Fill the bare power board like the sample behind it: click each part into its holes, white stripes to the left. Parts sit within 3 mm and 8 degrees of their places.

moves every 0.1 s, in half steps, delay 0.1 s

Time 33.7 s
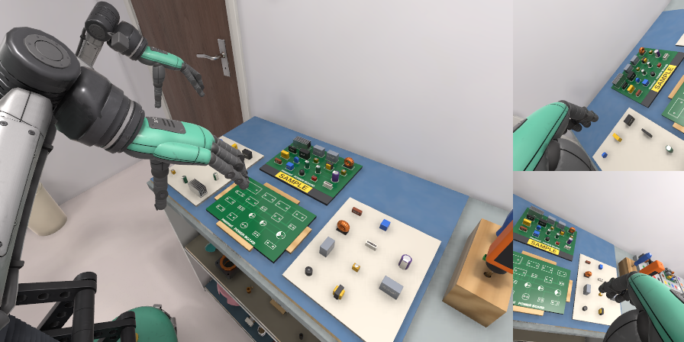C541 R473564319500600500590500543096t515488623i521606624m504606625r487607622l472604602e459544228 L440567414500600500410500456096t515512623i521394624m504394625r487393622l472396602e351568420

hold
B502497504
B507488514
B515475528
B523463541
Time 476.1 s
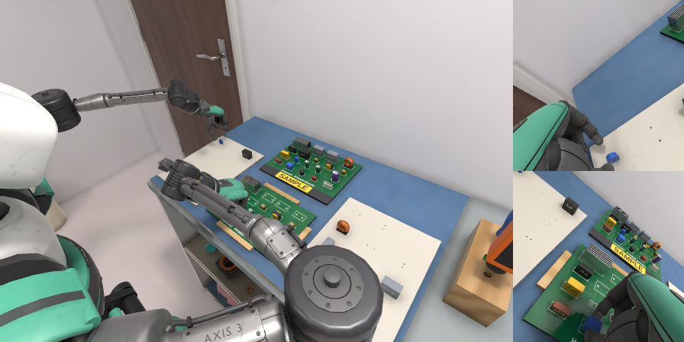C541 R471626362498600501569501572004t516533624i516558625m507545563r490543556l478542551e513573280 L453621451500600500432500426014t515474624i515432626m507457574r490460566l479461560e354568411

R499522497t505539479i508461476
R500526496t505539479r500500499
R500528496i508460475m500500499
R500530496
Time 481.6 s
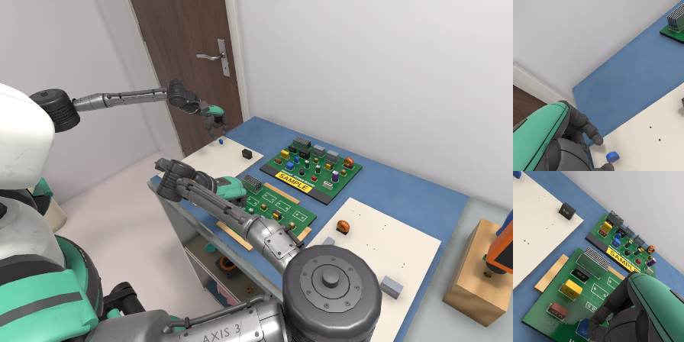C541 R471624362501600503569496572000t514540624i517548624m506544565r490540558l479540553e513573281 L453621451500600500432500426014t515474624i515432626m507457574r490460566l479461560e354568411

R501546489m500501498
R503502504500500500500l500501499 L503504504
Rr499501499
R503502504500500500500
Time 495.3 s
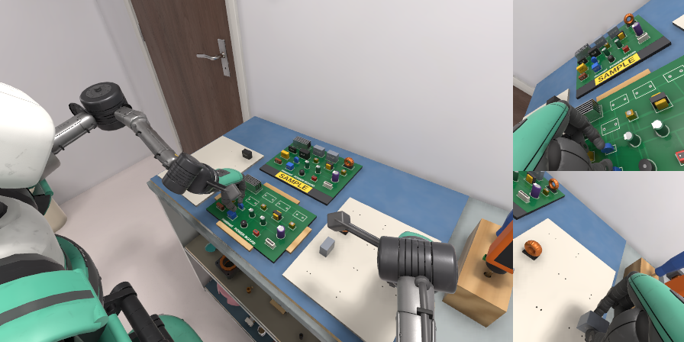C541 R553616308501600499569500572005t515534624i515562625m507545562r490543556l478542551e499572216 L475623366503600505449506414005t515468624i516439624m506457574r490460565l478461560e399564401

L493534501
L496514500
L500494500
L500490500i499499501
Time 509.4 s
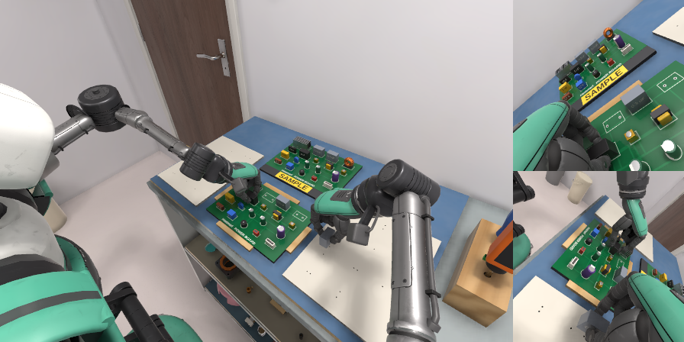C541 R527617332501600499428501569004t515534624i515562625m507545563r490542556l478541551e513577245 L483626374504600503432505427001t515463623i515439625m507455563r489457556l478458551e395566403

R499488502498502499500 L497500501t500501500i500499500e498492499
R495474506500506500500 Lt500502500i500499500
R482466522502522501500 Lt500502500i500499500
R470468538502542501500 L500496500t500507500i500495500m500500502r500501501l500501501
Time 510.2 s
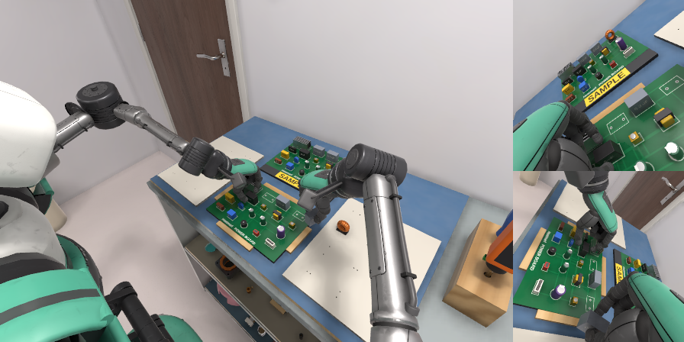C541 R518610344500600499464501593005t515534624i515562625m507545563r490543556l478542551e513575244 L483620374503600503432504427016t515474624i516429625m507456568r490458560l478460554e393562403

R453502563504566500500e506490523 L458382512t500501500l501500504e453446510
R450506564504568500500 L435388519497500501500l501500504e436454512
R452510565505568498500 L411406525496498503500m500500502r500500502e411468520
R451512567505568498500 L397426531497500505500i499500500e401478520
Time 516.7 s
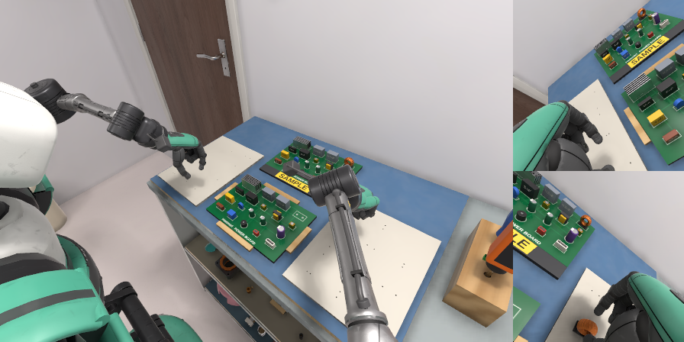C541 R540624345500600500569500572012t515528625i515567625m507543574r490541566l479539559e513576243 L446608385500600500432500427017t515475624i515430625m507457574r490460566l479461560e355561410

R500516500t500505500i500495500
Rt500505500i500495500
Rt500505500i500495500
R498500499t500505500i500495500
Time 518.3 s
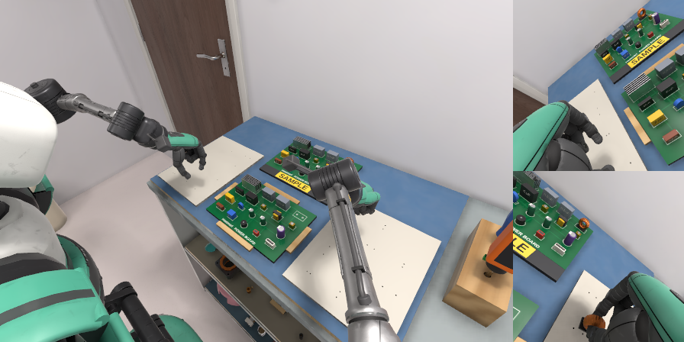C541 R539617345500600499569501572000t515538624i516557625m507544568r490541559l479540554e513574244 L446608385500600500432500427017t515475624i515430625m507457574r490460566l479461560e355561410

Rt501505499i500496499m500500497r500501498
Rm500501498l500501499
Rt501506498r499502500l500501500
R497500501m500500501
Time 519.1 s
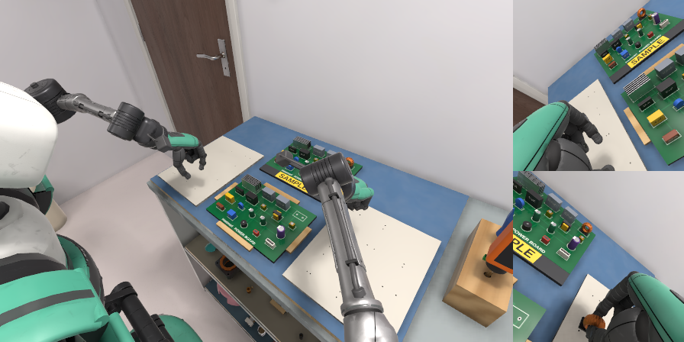C541 R533617349500600499569500572000t515538624i516558625m507544566r490542558l478541553e513574247 L446608385500600500432500427017t515475624i515430625m507457574r490460566l479461560e355561410

R404508548501506498500
R413522544501506498500i501494498
R444530528501506498500t501508498i501493498m500500499
R474532512t501509497i501491497m500501498r500500499l500500499
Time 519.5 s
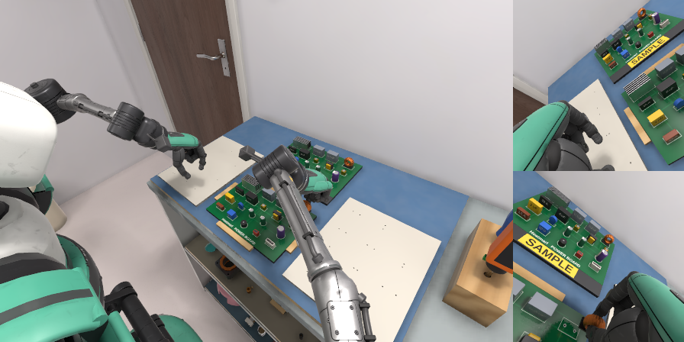C541 R516620357502600500572499569000t515538624i516557625m507544566r490542558l478541553e515576257 L446608386500600500432500427017t515475624i515430625m507457574r490460566l479461560e355561410

R492520503t501510497r500501498
Rt501506498i501495498
Rr501500500
Rm500499501r500499501l501500501
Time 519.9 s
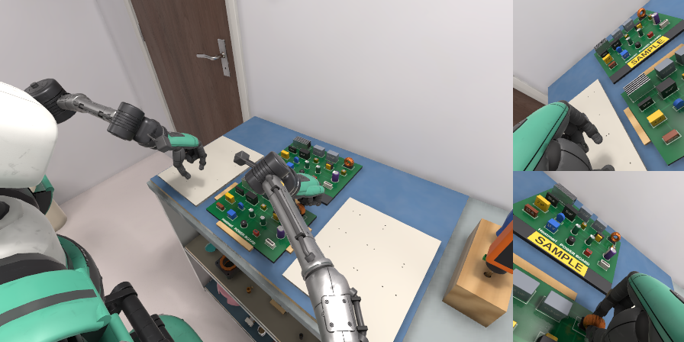C541 R515623358502600500573499569000t515538624i516558625m507545564r490543557l478541552e515577257 L446608385500600500432500427017t515475624i515430625m507457574r490460566l479461560e355561410

R500500500502500501500
R501502498
R499502497504498500500
R498504499
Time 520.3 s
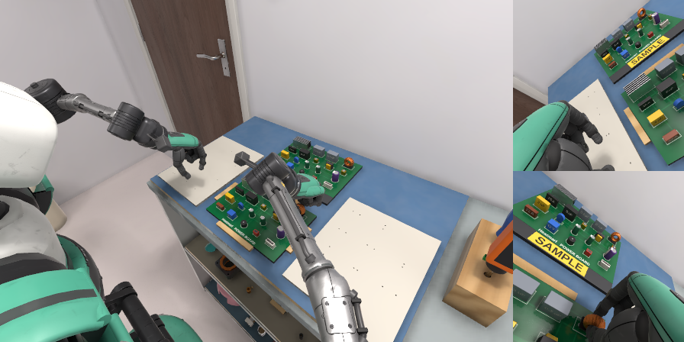C541 R515624358502600502572498569000t515538624i516558625m507544565r490542558l479541553e515577256 L446608385500600500432500427017t515475624i515430625m507457574r490460566l479461560e355561410

R500504500
R500504500
R500504500
R500506500
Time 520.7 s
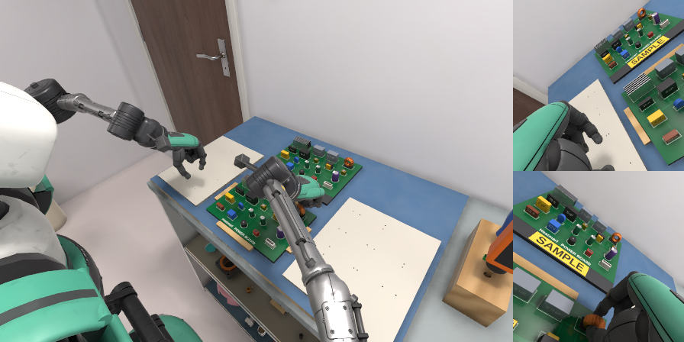C541 R515625358502600502572497569000t515538624i516558625m507544565r490542558l479541553e515577256 L446608385500600500432500427017t515475624i515430625m507457574r490460566l479461560e355561410

R500508500
hold
hold
hold
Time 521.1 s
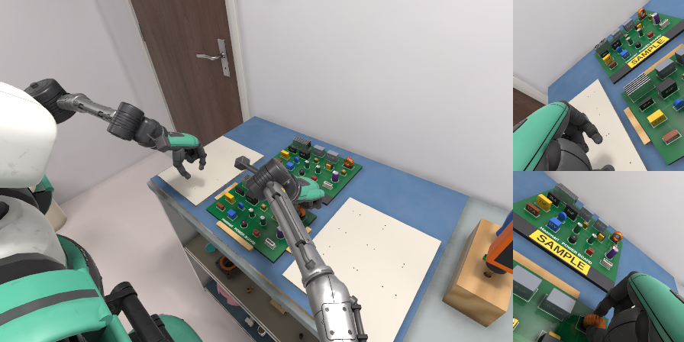C541 R515626358502600502572497569000t515538624i516558625m507544565r490542558l479541553e515578256 L446608385500600500432500427017t515475624i515430625m507457574r490460566l479461560e355561410

R498508499t502509497i501491497
R499514497t502511497i502489497m500500499r500501499l500500499
R499522497500500500500t502512496i502488496
R500530496t502514495i502486495m500501498r500501498e499502497
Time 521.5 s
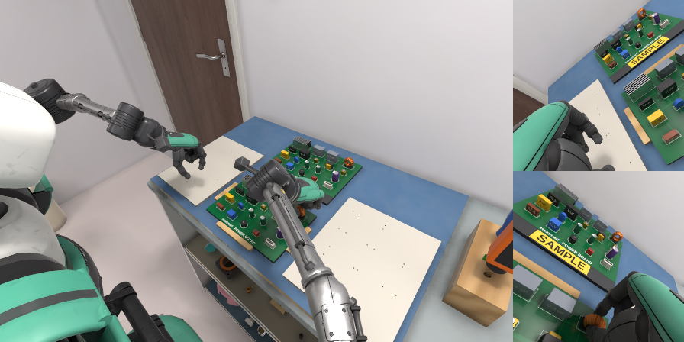C541 R515626358502600503572496569000t515539624i516557625m507544564r490543557l478541552e515578256 L446607385500600501432500427017t515475624i515430625m507457574r490460566l479461560e355561410

R500536496t503517494i503483494l500501499
R500540496t502519492i503481492
R500542496t503522491i504479491
Rt503524490i504477490
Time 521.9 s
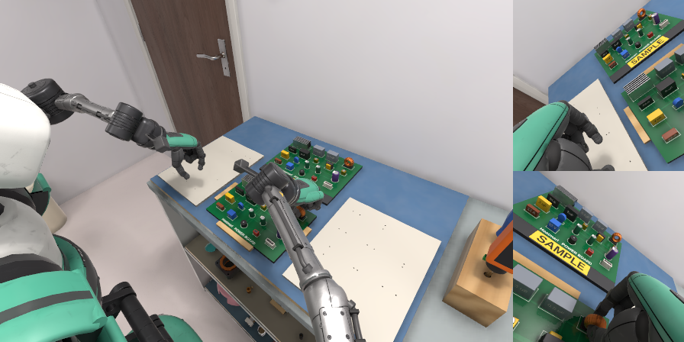C541 R515626358504600505572494569000t514540624i517556625m507545563r490543556l478542551e515578255 L445607385500600501432500427017t515475624i515430625m507457574r490460566l479461560e355561410

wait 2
R499528497t503522491i503479491
R500518500
R499508502t502520492i502480492
R500498500t503520492i503481492
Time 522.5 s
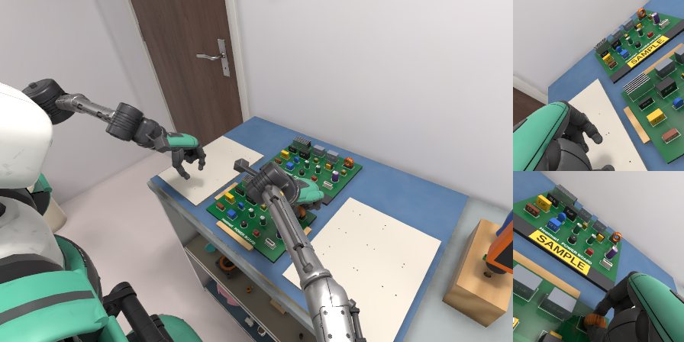C541 R515626358502600503572496569000t514539624i517556625m507545563r490543556l478542551e515578256 L446608385500600500432500427017t515475624i515430625m507457574r490460566l479461560e355561410

R499494502t502519492
R494492504t497520492i497482492
R491490504t496520492
hold
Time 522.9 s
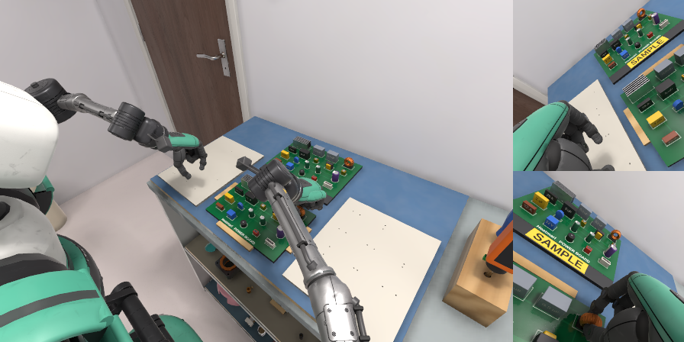C541 R516626358502600502573497569000t517539624i519555625m507545563r490543556l478542551e515577256 L446608385500600500432500427017t515475624i515430625m507457574r490460566l479461560e355561410

Rt502520492i502483493
hold
hold
R501494498
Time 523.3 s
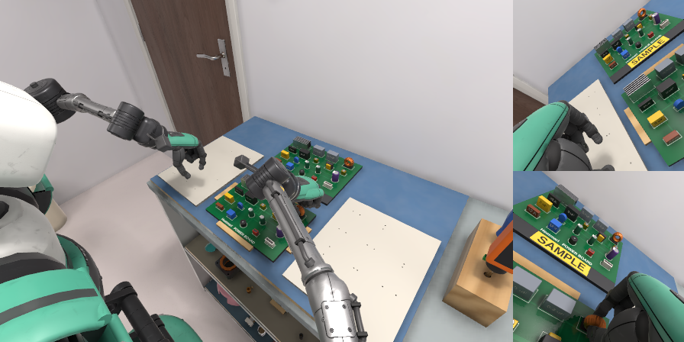C541 R515625358502600502572497569000t514539624i516556625m507545563r490543556l478542551e515577256 L446607386500600500432500427017t515475624i515430625m507457574r490460566l479461560e355561410

hold
R501494498
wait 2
R500498500
R500500500
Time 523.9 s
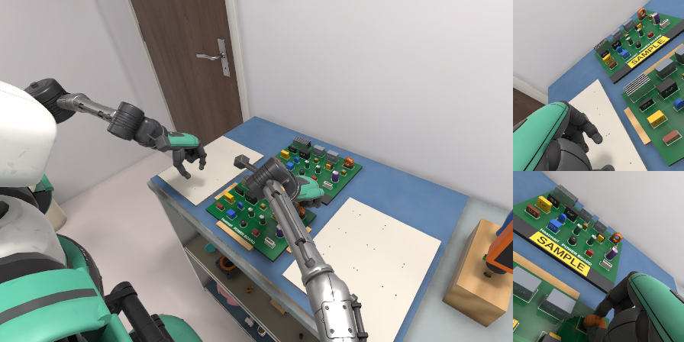C541 R515625358502600502572497569000t514539624i516556625m507545563r490543556l478542551e515577256 L446607386500600500432500427017t515475624i515430625m507457574r490460566l479461560e355561410

R500502500
R501502498
hold
hold
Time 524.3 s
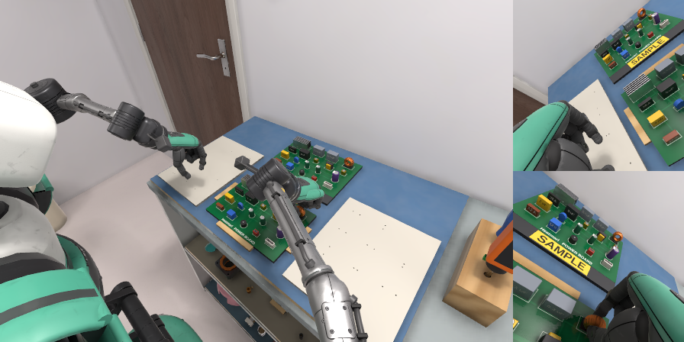C541 R515626358502600503572497569000t514539624i516556625m507545563r490543556l478542551e515577256 L446608385500600500432500427017t515475624i515430625m507457574r490460566l479461560e355561410

hold
R500498500t501510497i501491497
R499500502498500499500t500499500i500499500
R497500501i500501500
Rt500499500i500502500
Rt500499500i500502500
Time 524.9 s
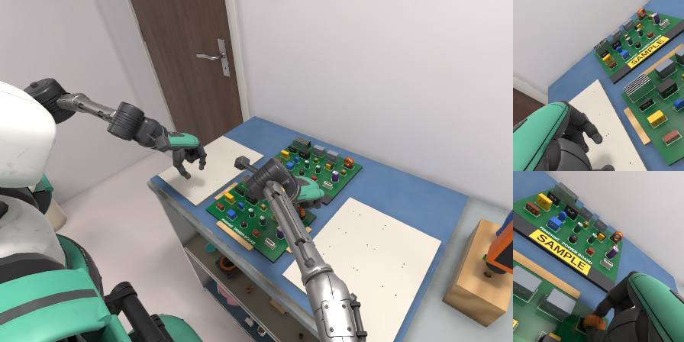C541 R515626358502600502572497569001t514536624i516558625m507545563r490543556l478542551e515577257 L446608385500600500432500427017t515475624i515430625m507457574r490460566l479461560e355561410

R498500499t500498500i500502500
Rt500490500i499509500m500498503r500498503l501498502
R500498500t501489500i499512500m500499504r500497504l500499503
R500490500t501492500i499510500m499499507r500498506l501498506
R500480500i500503500l500500504
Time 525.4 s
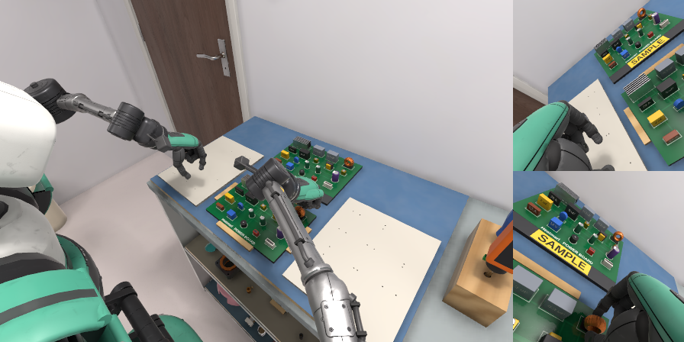C541 R515626358502600502572497569014t515527625i515568625m507544566r490541559l478541553e515577257 L446608385500600500432500427017t515475624i515430625m507457574r490460566l479461560e355561410

R498470499500498500500i500499500m499500506r500500503
R497462496497496501500m500500505r500500502l500500502
R488466487495494502500m500500502r500500502
R479476476495494502500m500500502r500500502
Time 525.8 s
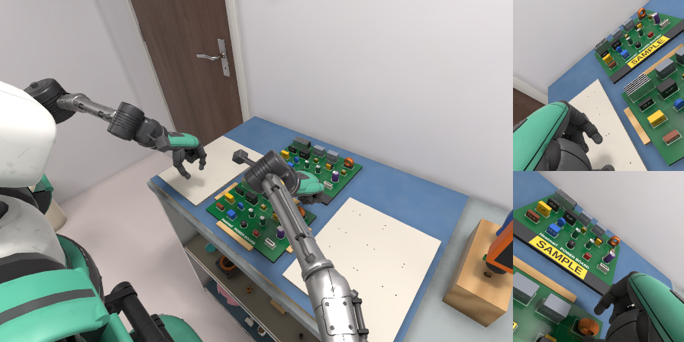C541 R515619358502600501571498571016t515526624i515569625m506543573r490540563l478540557e515575256 L446608385500600500432500427017t515475624i515430625m507457574r490460566l479461560e355561410

R465490462r500500502l500500501e497488474
R456498453499498502500
R454504453
R461508458l501499501
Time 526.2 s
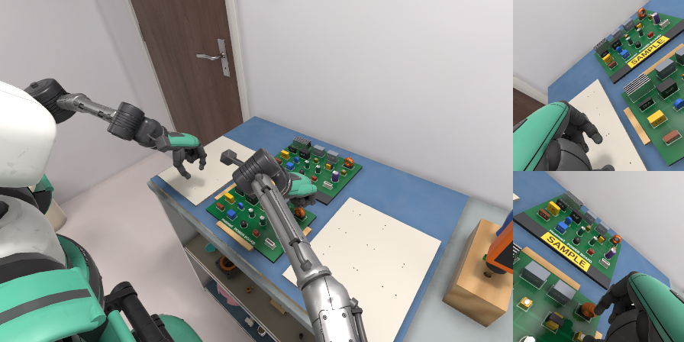C541 R507617350501600499569500572016t515526624i515569625m506543574r490540565l478540559e514574250 L446608385500600500432500427017t515475624i515430625m507457574r490460566l479461560e355561410

R476506472
R487504485
R494502495
hold
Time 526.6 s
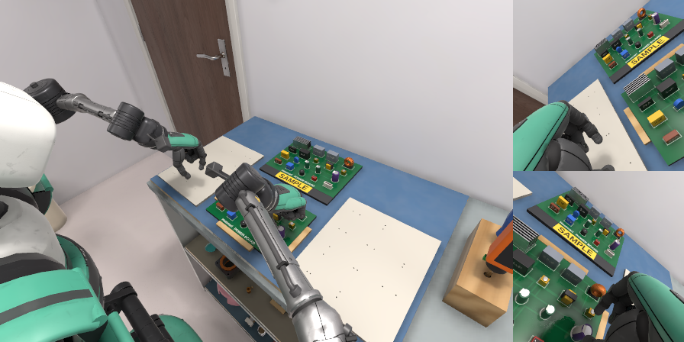C541 R502619345501600499569500572016t515526624i515569625m506543574r490540566l479539560e513574246 L446608385500600500432500427017t515475624i515430625m507457574r490460566l479461560e355561410

hold
hold
R500500500t500505500i500495500
R500502500
Rt500505500i500495500
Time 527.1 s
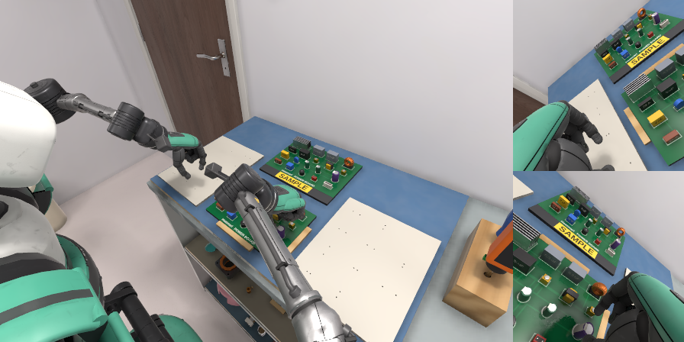C541 R502619345500600499569501572011t515529625i515566625m506543574r490540566l479539560e513574247 L446608385500600500432500427017t515475624i515430625m507457574r490460566l479461560e355561410

R500502500t500505500i500495500
Rt500505500i500495500
R500502500t500505500i500495500
R500502500502500501500t500505500i501495500
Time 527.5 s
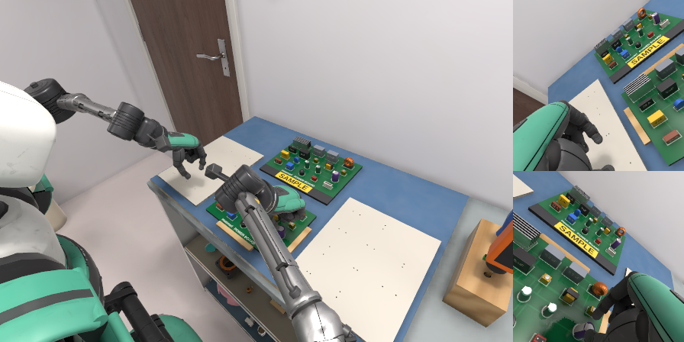C541 R502619345500600499569501572002t515534625i515560626m506543574r490540566l479539560e513574247 L446608385500600500432500427017t515475624i515430625m507457574r490460566l479461560e355561410

Rt500505500i501495500
R499502497t500505500i501494500
R499504497t500505500i501495500
R500510500i500495500
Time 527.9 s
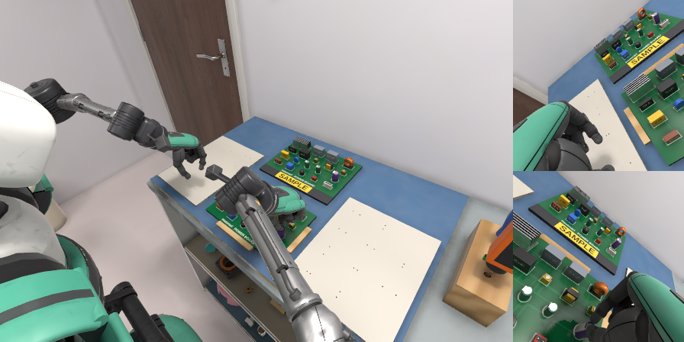C541 R502620344500600500569500572000t515540625i517554626m506543574r490540566l479539560e513575246 L446608385500600500432500427017t515475624i515430625m507457574r490460566l479461560e355561410

R500516500t500508497i501492497m500500499l500500499
R498520499t502518493i503482493m500500497r500500497l500500498
R498526499t501512496i502489496l500500497
R499532497t501509497i501492497m500500497r500500497
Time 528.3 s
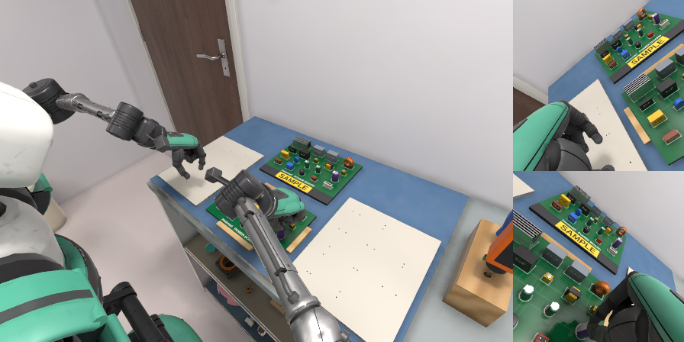C541 R502621345501600501569499572000t515540625i517552626m506543572r490540564l479539558e513575246 L446607385500600501432500427017t515475624i515430625m507457574r490460566l479461560e355561410

R502538496r500501498l500501498
R502540496
hold
hold
R501516498497500501500t501507498i501495498r500500501l501500501
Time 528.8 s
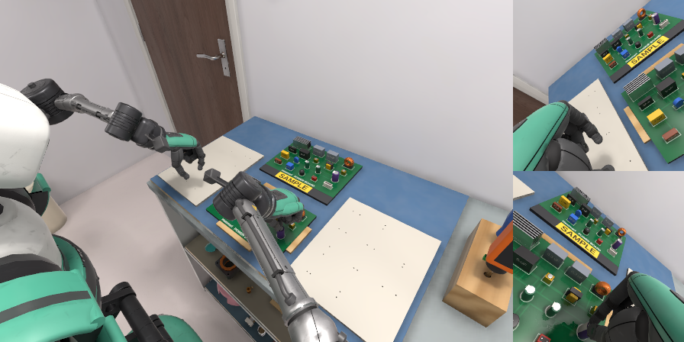C541 R502621345502600501569498572000t514540624i516552625m506543570r490541562l478540556e513576246 L445607385500600501432500427017t515475624i515430625m507457574r490460566l479461560e355561410

R500496500498500499500t501498500i500504500m500500502r500500502l500500502
R501486498497500501500t501487500i499513500m500500503r500499503
R504480497t500484500i498517500m500500504r500499503l500500502
R502484496499500502500r500500502
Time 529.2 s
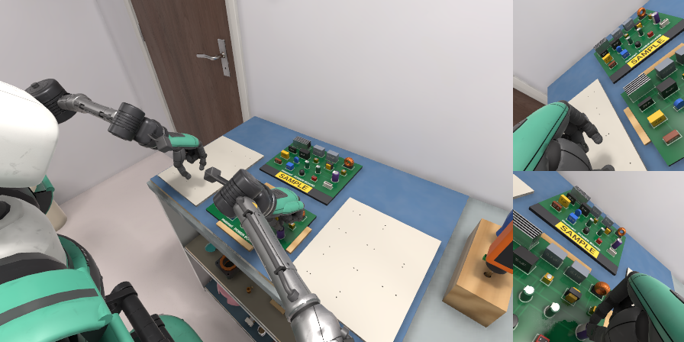C541 R502620345501600500569499572002t515535625i516559625m506543573r490541564l478540558e513575246 L446608386500600500432500427017t515475624i515430625m507457574r490460566l479461560e355561410

R501490498i499507500
Rr500500501l500499501
hold
hold
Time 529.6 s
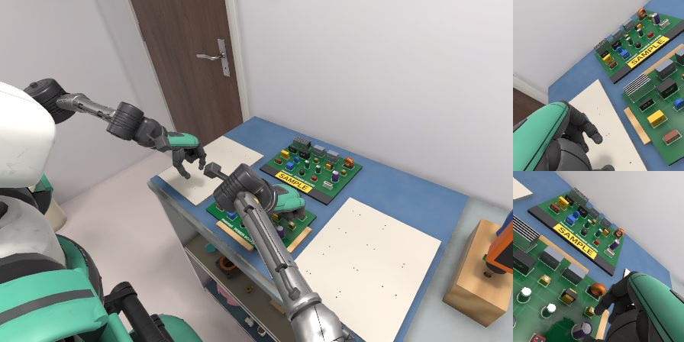C541 R502618345501600500569500572017t515524624i515569625m506543575r490540566l479540559e513575246 L446607385500600500432500427017t515475624i515430625m507457574r490460566l479461560e355561410

hold
R502490492t500498500i500503500e498488490
R507478486t500495500i500505500
R514466471i500505500
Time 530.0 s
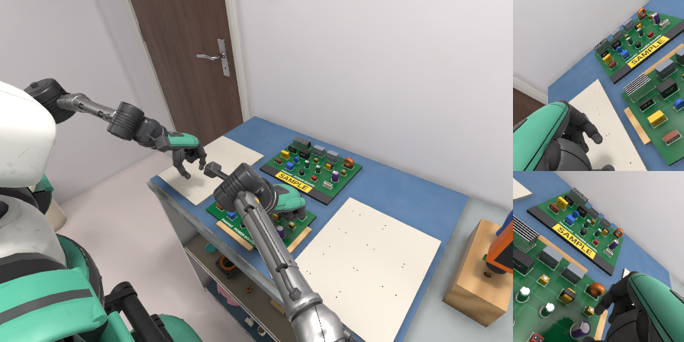C541 R503616343501600500569500572020t515523624i515571625m506543575r490540566l478539559e513573244 L446607385500600500432500427017t515475624i515430625m507457574r490460566l479461560e355561410

R521464459
R528464449
R530468445
R526474448
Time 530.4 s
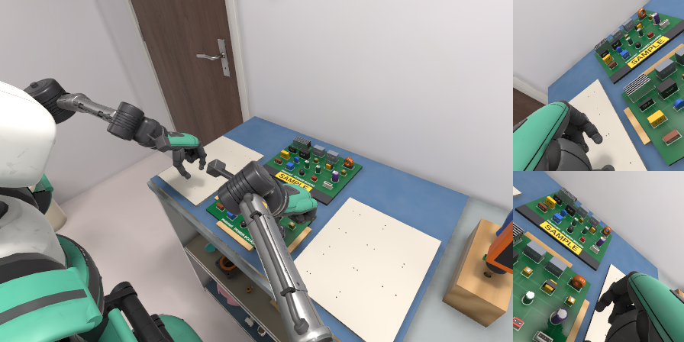C541 R508609334501600500569500572025t515519624i515574625m506543575r490540566l478539559e509571233 L446607385500600500432500427017t515475624i515430625m507457574r490460566l479461560e355561410

R522480455
R518486469
R512492481
R504496491
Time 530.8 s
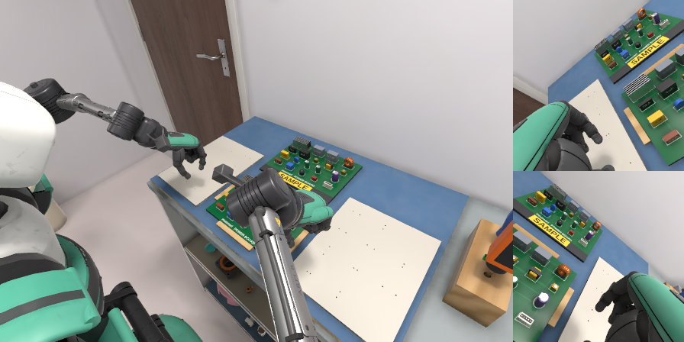C541 R512606326500600500569500572025t515519624i515574625m506543575r490540566l478539559e505571225 L446607385500600500432500427017t515475624i515430625m507457574r490460566l479461560e355561410

hold
hold
hold
L507502495t500496500i500505500
L520506487
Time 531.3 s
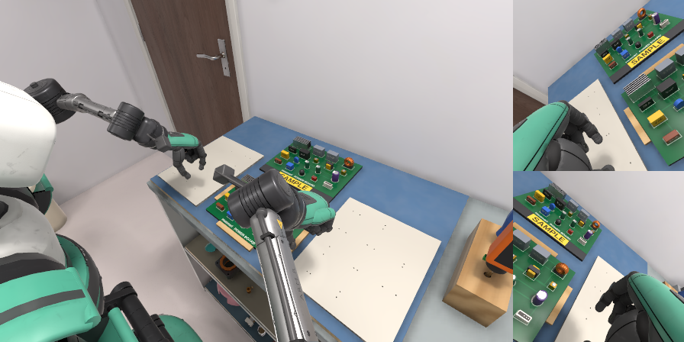C541 R512606326501600500569500572025t515519624i515574625m506543575r490540566l478539559e505571225 L446608385500600500432500427016t515475624i515431625m507457574r490460566l479461560e355561410

L535510479t500496500i500505500
L547516472t500497499i501504499
L556526468t500499500i500501500
L557534466t500498499i500504499e578504492
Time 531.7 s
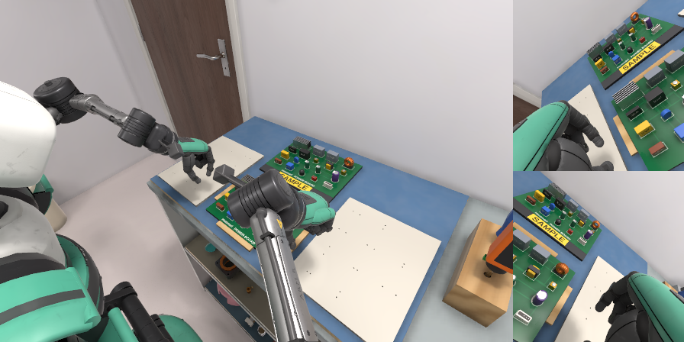C541 R512606326501600500569500572025t515519624i515574625m506543575r490540566l478539559e505571225 L456611380500600500432500427009t515470624i516436625m507456574r490460566l479461560e368562410

L549538469t500494499i501507498m500500498r500500498l500500498e571506488
L539538475t500500501i500499500m499500500r500500501l500501500
L526532484501500498500t500499500i500501500r500500501l501500500
L513522493t500503501i499495501m500500501l500500501
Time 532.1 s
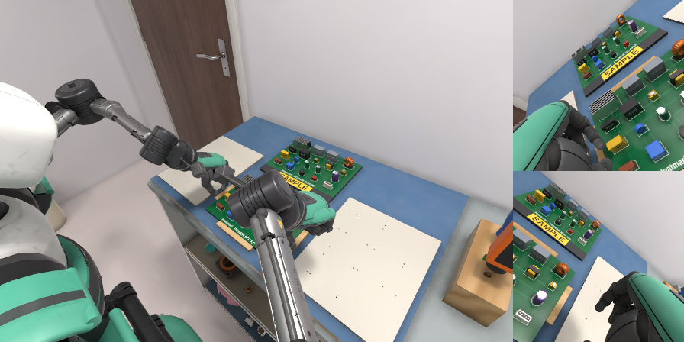C541 R512606326500600500569500572025t515519624i515574625m506543575r490540566l478539559e505571225 L464619374499600500432500427006t515469624i516438625m506456574r490460566l479461559e379564409

L504510497
hold
hold
hold
L501504498t500501500
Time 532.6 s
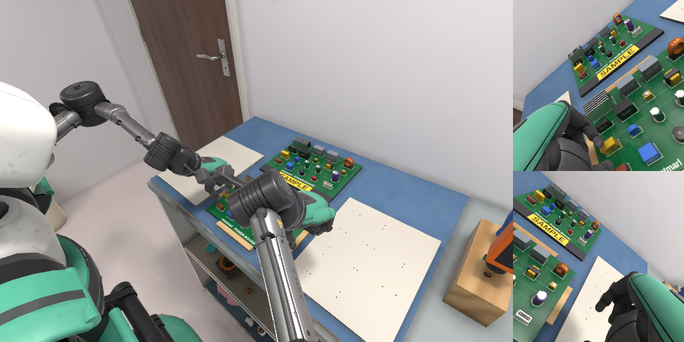C541 R512606326501600500569500572025t515519624i515574625m506543575r490540566l478539559e505571225 L465620374500600500432500427008t515470624i515436625m507456574r490460566l478461560e380564409

L502510496
L499518497
L496522500
L493528501i500499501
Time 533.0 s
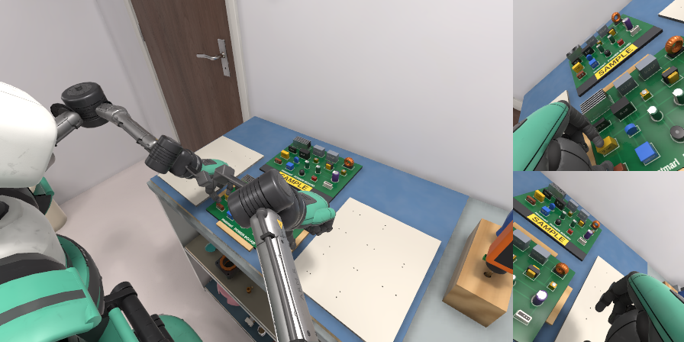C541 R512606326501600500569500572025t515519624i515574625m506543575r490540566l478539559e505571225 L465622374501600501432501427009t515471624i515437625m507456574r490460566l478461560e381566409

L493538501
L491538500
Li499497502
Li499496502
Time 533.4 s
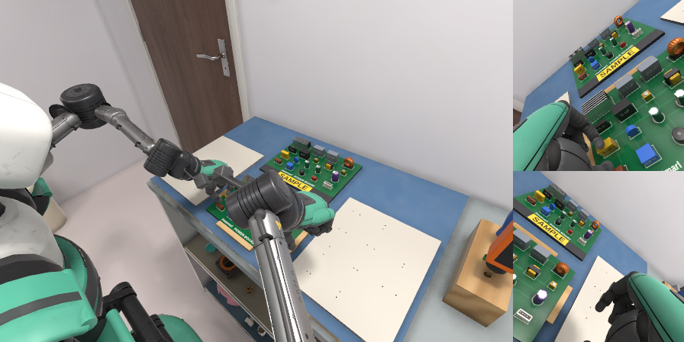C541 R511606326501600500569500572025t515519624i515574625m506543575r490540566l478539559e505571225 L465622374504600502432504427008t515471624i516438624m507456574r490460566l478461560e380566409

Li499495502
hold
Li499494503
L491538500i499494503
L491540500i499493503
L491544500
Li498491502
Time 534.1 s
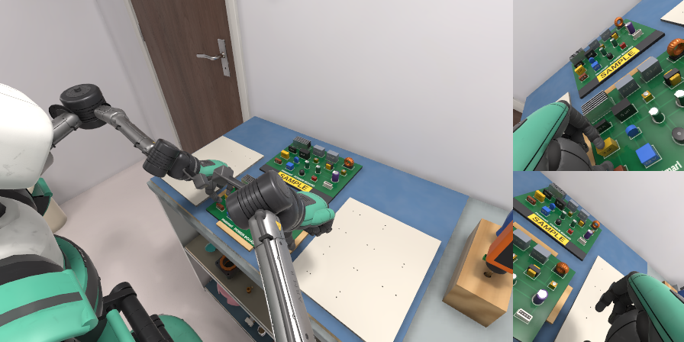C541 R511605326501600500569500572025t515519624i515574625m506543575r490540566l478539559e505571225 L465622374505600503432505427008t515471624i516439625m507456574r490460566l478461560e380566409

hold
Li498490502
Li498490503
Li498489503
hold
L493540501t500503500i498485502
L495516502496500507500t500508500i498478502e500496500
L499490502499498502500t500509500i499474501e497486501
